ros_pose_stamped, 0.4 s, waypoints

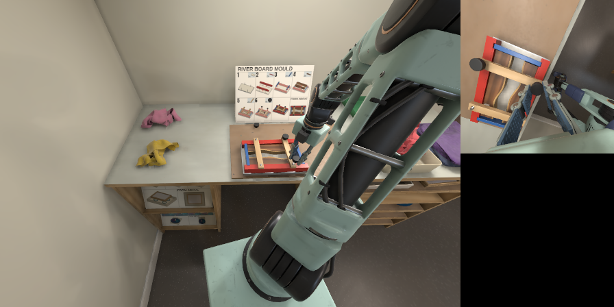R 352 -253 115, 0 0 -100, -90 -43 0, 28. Base. Camera -6 117 669, 62 -15 -77, -24 -97 0
pose: {position: {x: 0.3520, y: -0.2528, z: 0.1148}, orientation: {x: 0.845, y: -0.535, z: 0.000, w: 0.001}}
gripper: {position: 0.0282}
base: {forward: 0.0000, left: 0.0000, turn_left: 0.000}

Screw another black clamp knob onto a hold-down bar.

pose: {position: {x: 0.3525, y: -0.2496, z: 0.1042}, orientation: {x: 0.912, y: -0.410, z: -0.001, w: 0.001}}
gripper: {position: 0.0193}
base: {forward: 0.0000, left: 0.0001, turn_left: 0.000}
